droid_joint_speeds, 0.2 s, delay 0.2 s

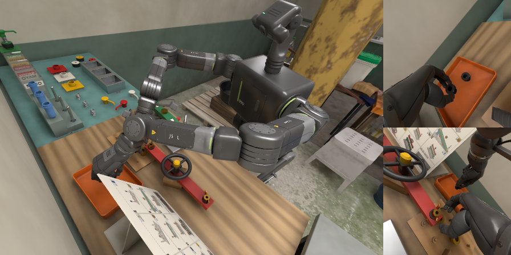R joints 101 31 -93 94 -103 53 -155, 573 -38 64, 0 0 -100, 74 67 0, 38, tips 15 21 124, 24 73 125, 6 73 125, -10 40 66, -22 39 60. L joints 110 13 -110 63 77 -56 57, 702 62 75, 0 0 -100, -100 2 0, 21, tips 16 -28 124, 23 -66 126, 7 -63 123, -10 -43 56, -22 -42 51. Torso joints 190. Base. Camera 674 440 605, -41 -62 -67, -88 45 13

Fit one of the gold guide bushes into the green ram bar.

[-0.11, 0.00, -0.05, 0.00, -0.12, -0.10, 0.04, 0.70, -0.001, 0.018, -0.002, 0.000, -0.019, 0.000, 0.000, -0.019, 0.000, 0.000, 0.000, 0.000, 0.000, 0.000, 0.000, -0.12, -0.01, -0.03, -0.02, -0.11, 0.09, 0.06, 0.94, 0.000, 0.000, 0.000, 0.000, 0.000, 0.000, 0.000, 0.000, 0.000, 0.000, 0.000, 0.000, 0.000, 0.000, 0.000, 0.000, 0.000, 0.000, 0.00]
